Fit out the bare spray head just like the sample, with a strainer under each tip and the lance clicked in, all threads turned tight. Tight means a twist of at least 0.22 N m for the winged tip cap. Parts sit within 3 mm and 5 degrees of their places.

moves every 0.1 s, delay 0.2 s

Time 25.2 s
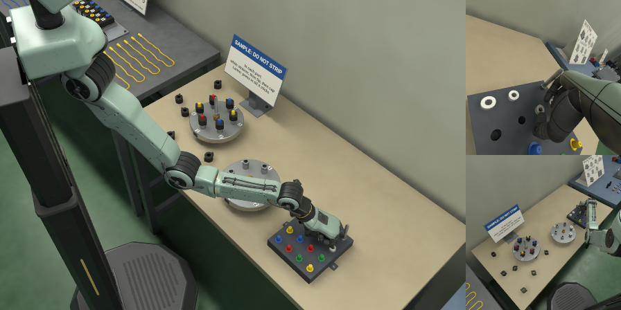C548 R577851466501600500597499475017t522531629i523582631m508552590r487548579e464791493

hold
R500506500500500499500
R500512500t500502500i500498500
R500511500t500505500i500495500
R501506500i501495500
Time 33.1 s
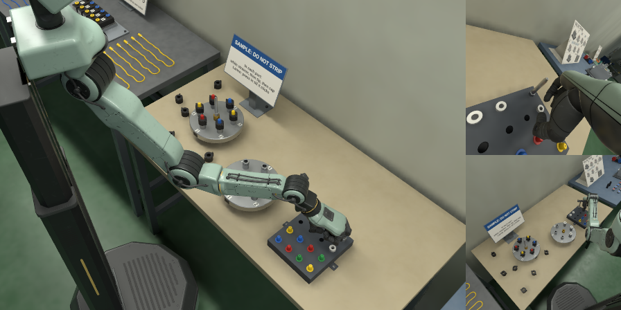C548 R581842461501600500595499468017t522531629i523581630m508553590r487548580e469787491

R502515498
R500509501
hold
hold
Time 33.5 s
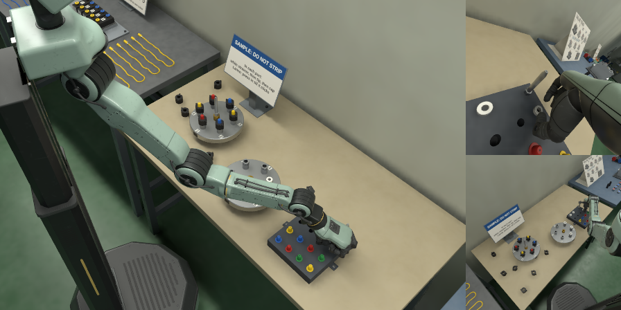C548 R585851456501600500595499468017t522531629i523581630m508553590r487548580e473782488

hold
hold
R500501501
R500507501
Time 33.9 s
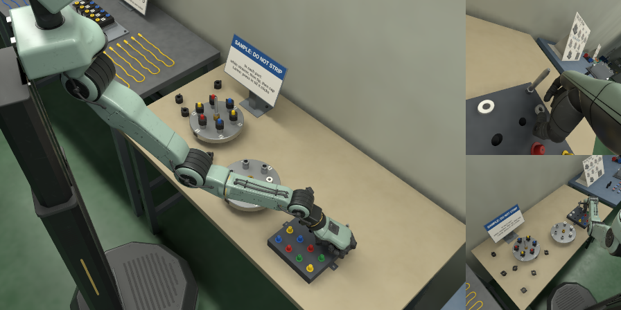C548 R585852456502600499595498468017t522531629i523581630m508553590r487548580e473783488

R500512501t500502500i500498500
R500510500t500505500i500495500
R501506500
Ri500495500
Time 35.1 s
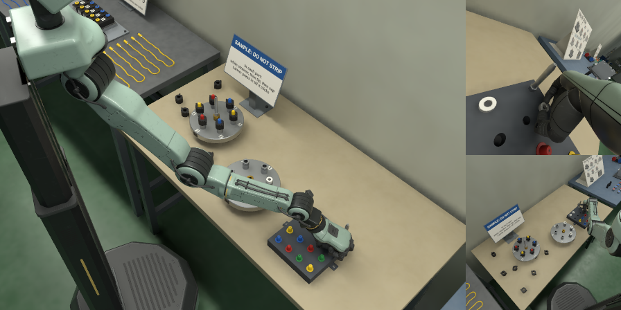C548 R585856457502600499595498468007t522536627i524573629m508552587r487549577e474782488

R498471502t501505499m500500496r500500497
R493470510i501494498m500500496r500501497
R487471519t500505498m500500496r500501497
R481474527
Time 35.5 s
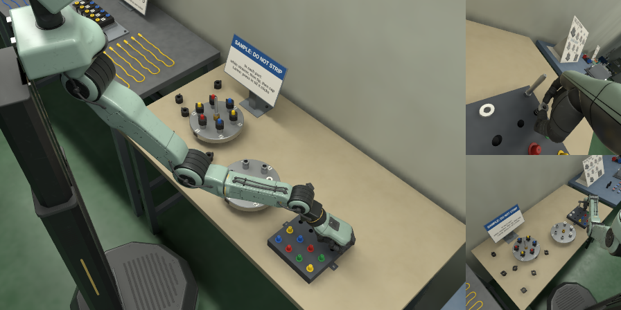C548 R585845457502600499595497468007t522537628i524573629m508552582r487548573e472784489

R476477534m500500497r500501497
R473481539
R471484541t501505498m500501498r500501498
R470486543r500501498
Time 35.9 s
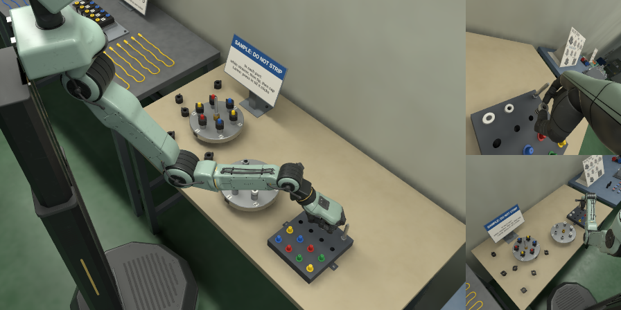C548 R576834470503600499595497468006t522537628i524572630m508552578r487550570e463792495

R470488543
R470490543
R469492544
R469493544
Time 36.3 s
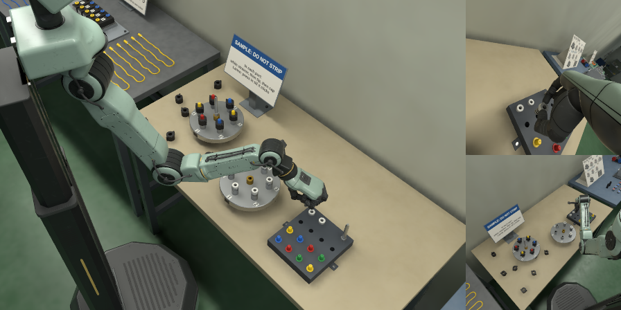C548 R563828489503600499595497468007t522537628i524573630m508553576r487551567e452799504

R469494545
R469496545
R469498545
R470500544
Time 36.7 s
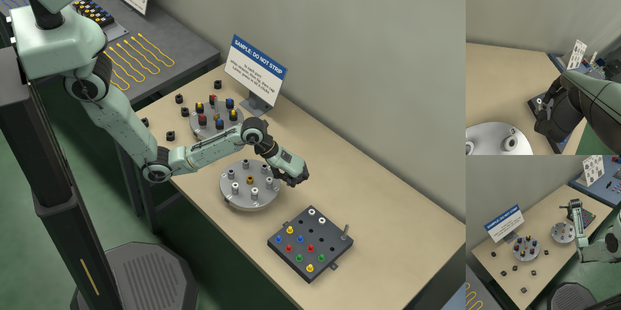C548 R550825509503600499595497468007t522537628i524573630m508553576r487551567e441804511

R470503543
R474507537
R481511528501499501500
R489514517
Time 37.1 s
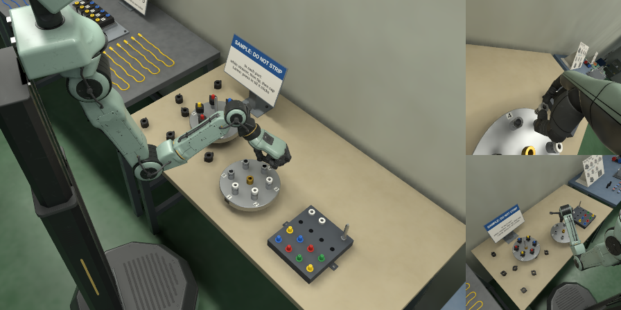C548 R537825528503600499595497468007t522537628i524572630m508553576r487551567e432807515

R496514507
R499510501
hold
hold
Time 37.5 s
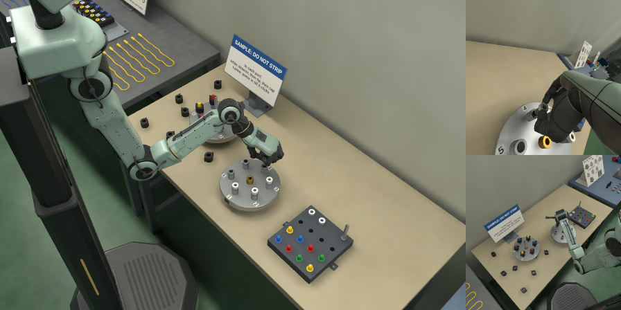C548 R533831535502600499595498468007t522537628i524573630m508553576r487551567e427808516

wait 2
R500501501
R499503501
R499504500
R500504500
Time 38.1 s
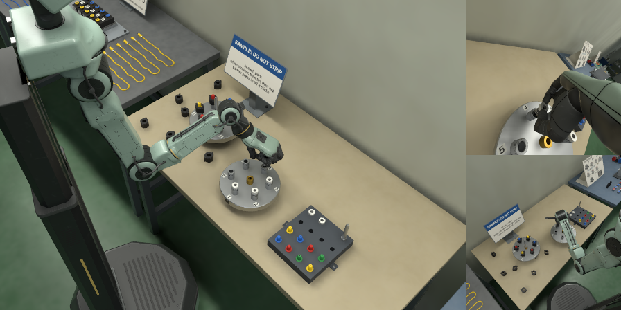C548 R533831535502600500595498468007t522537628i524573630m508553576r487551567e426808516

R500504500
R500503500
hold
hold
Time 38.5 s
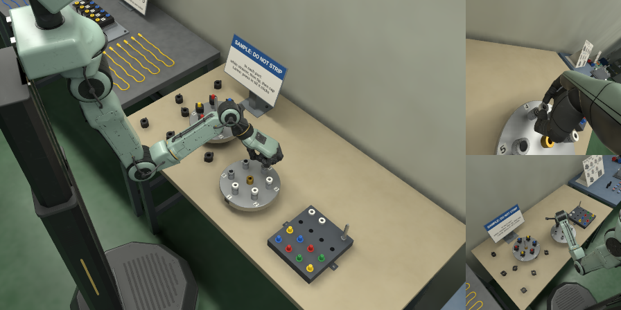C548 R533833535502600500595498468007t522537628i524573630m508553576r487551567e426808516

hold
R500507500
R500514500
R499514500
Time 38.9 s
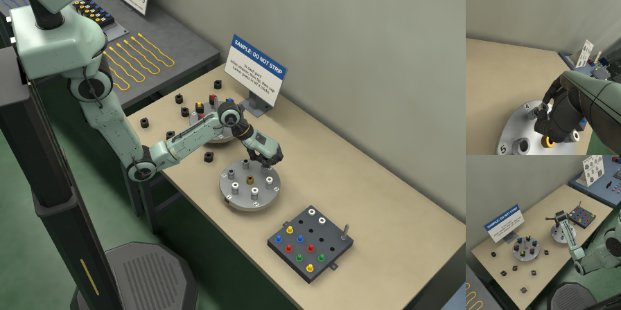C548 R533833535502600500595498468007t522537628i524573630m508553576r487551567e426808516

R499510500t501504499i501496499m500501499
R500505501t500501500i500498500m500500499
Rt500499500i500500499m500499500
Ri500501500m500499501
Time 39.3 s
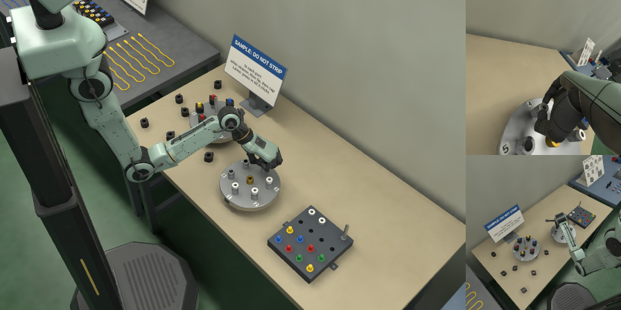C548 R533839535502600500595498468007t522537628i524573630m508554576r487551567e424809515

R500501500t500499500
Rt500499500i500501500
Rt500496501i499503500
Rt500495501i499504500
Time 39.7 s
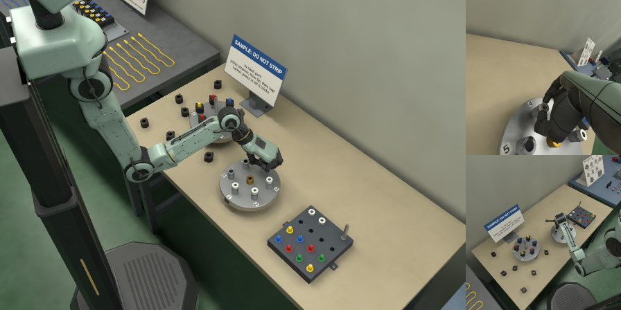C548 R533839535502600500595498468009t522536628i524574630m508553577r487551567e424809515

Rt500497500r500500501
Rt501501499i500503500m500499506r500498506
R500499500t501501499i500503500m500500507
R500495500t500499500m500500507r500499506
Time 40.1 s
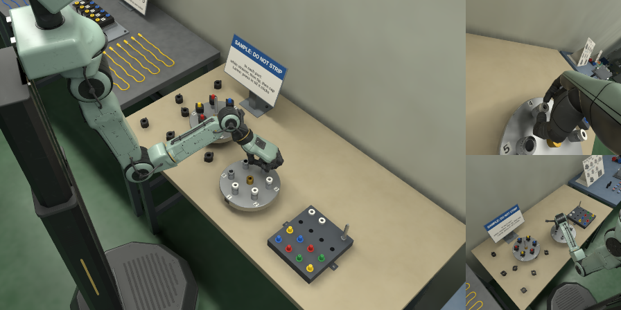C548 R533839535502600500595498468015t522531629i523578630m508553577r487551567e424809515

R501489499m500500507r500499507
R507485493500499500500m500500506
R514483486500498500500i499501500r500499504
R523488476500497501500r500500502
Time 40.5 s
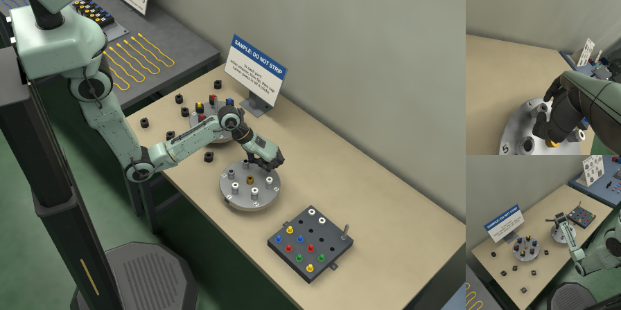C548 R533837535502600500595498468016t522531629i523581630m508552585r487549575e424808515

R532493469500496500500
R535499466500495500500
R535503465500495500500
R535507465500495499500
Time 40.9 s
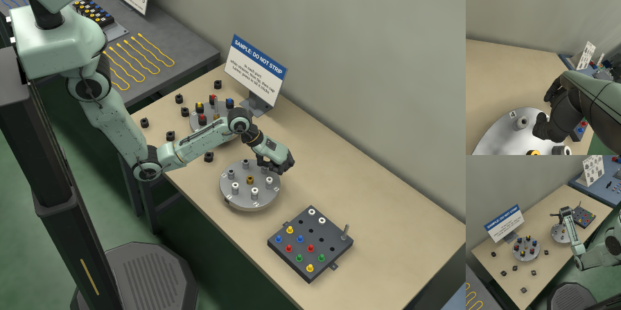C548 R543832525502600500596498473017t522531629i523582630m508552589r487548580e433807514

R534510465500494499500
R533513466499494499500
R533516467499495499500
R530521470500496499500
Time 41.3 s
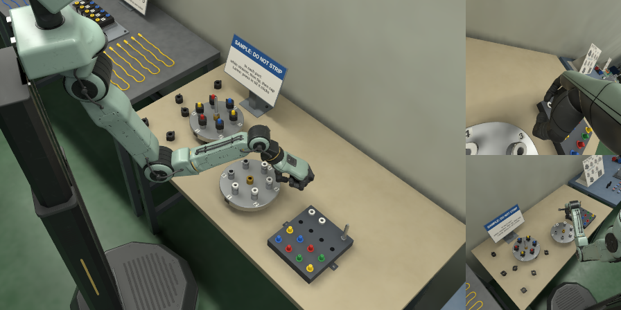C548 R558835509501600500598499482017t522531629i523582630m508552589r487548580e445803510

R525525475500496499500
R516525483
R509522491500499498500
R503518498
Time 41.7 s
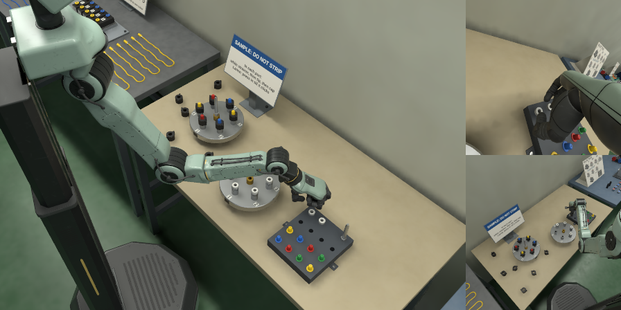C548 R571844495500600500599500489017t522531629i523582630m508553589r487548580e455798504

R500512501
R499506501
hold
hold
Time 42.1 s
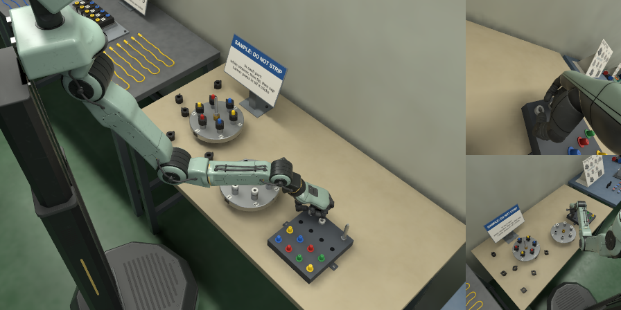C548 R573851493502600500599499490017t522531629i523582630m508552589r487548580e456797503

R500506500
R500512501t500502500i500498500
R500511501t500505500i500495500
R500506500t500509500
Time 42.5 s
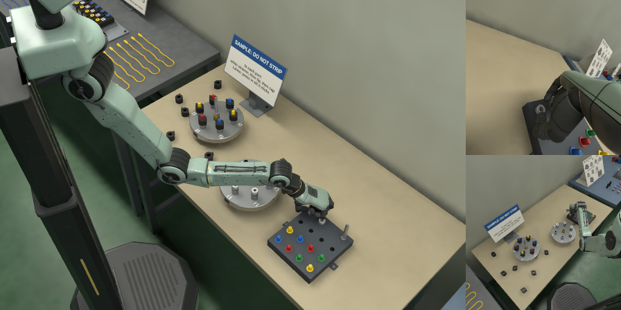C548 R573853493502600500599498490017t522531629i523582630m508552589r487548580e456797503

Rt500509500i500495500
Rt500499500i500495500
Rt500495500i500499500
Rt500498499i500498499m500500499r500500499
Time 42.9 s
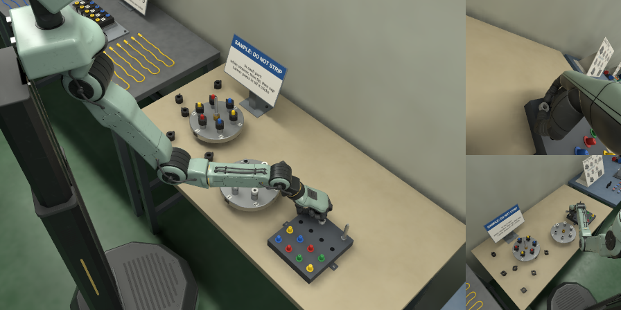C548 R573855493502600500599498490008t522537629i523577630m508552589r487548580e456797503

Rt501503498i501497498m500500496r500500496
Rt501506498i501494498
R499496500m500500496r500500496
R500489500t500503499i500496499m500500496r500500497
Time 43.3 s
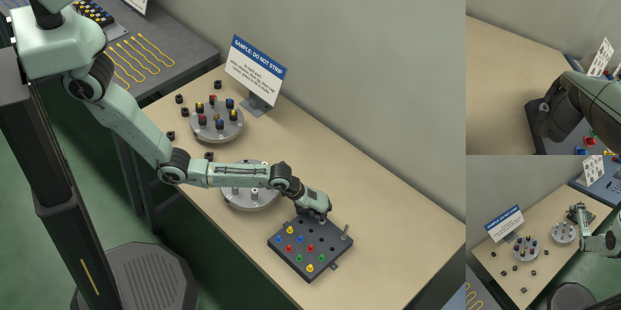C548 R573856493502600500599498490009t522535628i524575630m508553588r487548578e456797503

R500480500t500501500i500498500m500500496r500500497
R499473501m500500496r500500497
R492468507r500501497
R484466514500499501500t500502499i501497498m500501498
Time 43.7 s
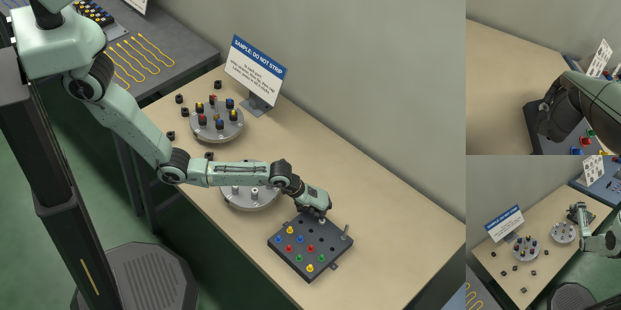C548 R573851493502600500599498490008t522536628i524574630m508553582r487548574e456797503

R474470521t500503499i501496498m500501497r500501498
R468474526i501495498r500501498
R464479529500499501500t500504498m500500497r500501498
R463482530t500505498i501495498r500501498
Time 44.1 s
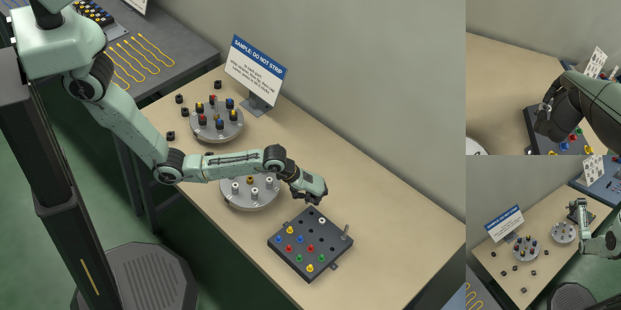C548 R566837499502600500600498491008t522536628i524574630m508553579r487550571e451800505

R462486531500499501500r500501498
R461488532t500506498i501493497
R460490532
R460492532500499501500
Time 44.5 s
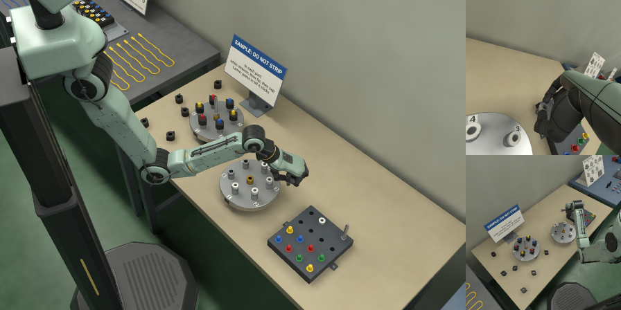C548 R550828512503600500600497491008t522537628i524573630m508553576r487551568e439805510

R460495533
R461497532
R462501531
R465505529
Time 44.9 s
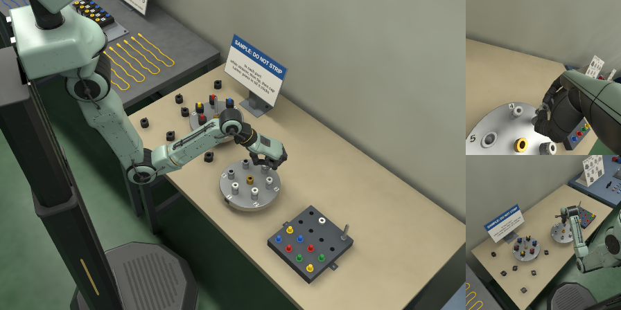C548 R533825527503600499600497492008t522537628i524573630m508553576r487551567e426808513

R474510522501499501500
R483514514
R492514507500499501500
R498511502t501504499i501496499m500501499
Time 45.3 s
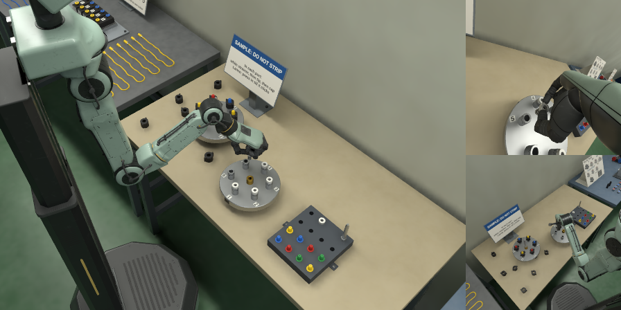C548 R519826539503600500600497492007t522537628i524573630m508553576r487551567e415810512

R500506500t501502499i500497499m500500501r500500501
Rm500500502r500500502
Rm500499503r500499503
Rt500502499m500499503
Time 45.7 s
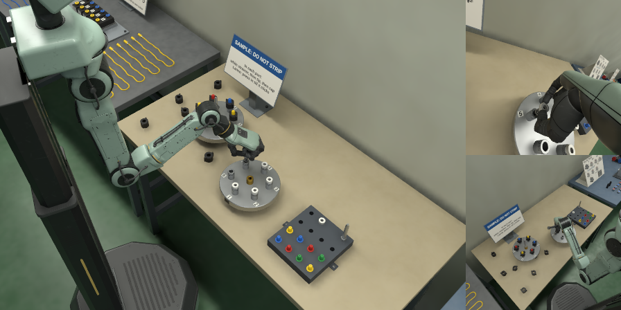C548 R517831541502600500600498493008t522537628i524573631m508554576r487551567e412810512

hold
R499502501
R499503502
R499504501
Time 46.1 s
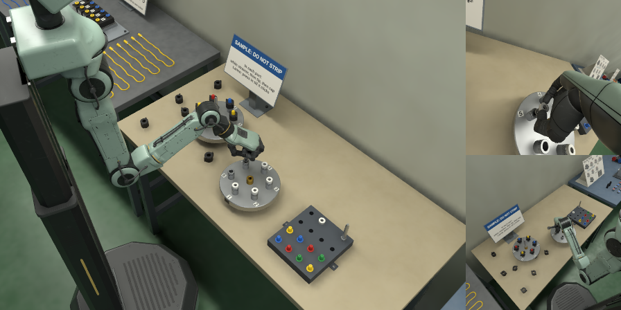C548 R517831541502600500600498493008t523536628i524574631m508553579r487550570e412810512

R500504500
R500504500
R500503500
R500502500
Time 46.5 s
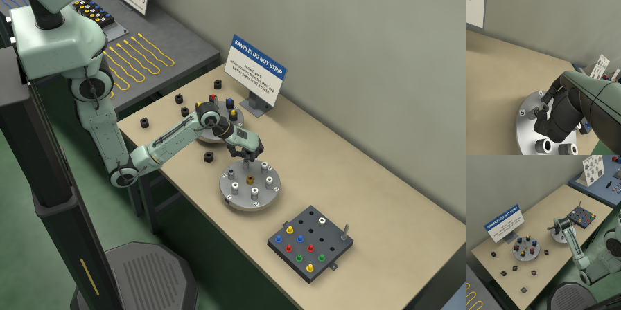C548 R516833541502600500600498493008t523536629i524574631m508553580r487550570e411810511

hold
hold
hold
R500507500
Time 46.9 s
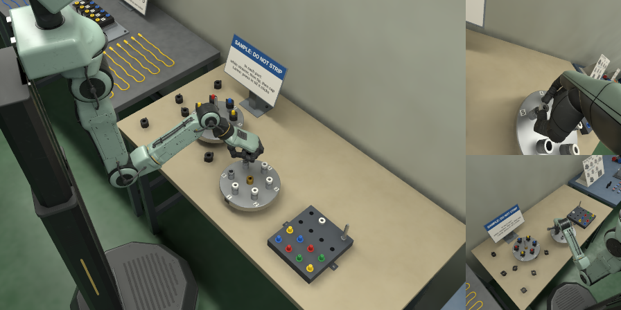C548 R516834541502600500600498493008t523536629i524574631m508553580r487550570e410810511

R500514500
R500514500
R499509500t500502500i501497499r500500501
R499505500t500501500i500499500
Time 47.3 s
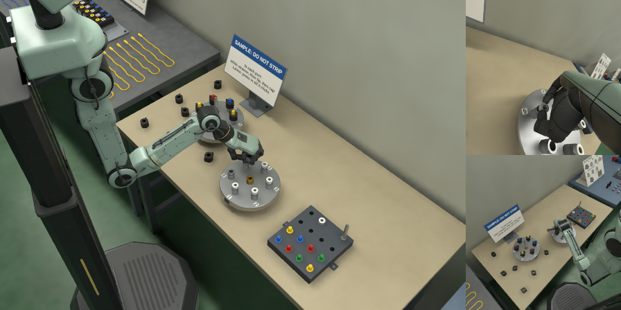C548 R516838541502600500600498493008t523536629i524574631m508553580r487550570e410810511

Rt500499500i500501500r500500499
R500501500r500500499
Rt500499500i500501500
Rt500499500i500501500
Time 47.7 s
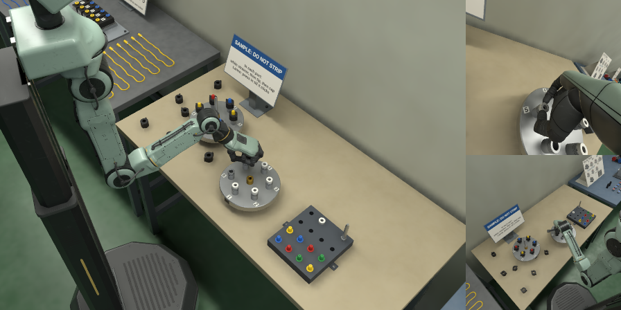C548 R516839541502600500600498493009t522536629i524575631m508553580r487550570e408810510

Rt500496501i499503500
Rt500496501i499503500
Rt500498500i499504500m500500503r500499503
Rt500501499i500502500m500500506r500499506
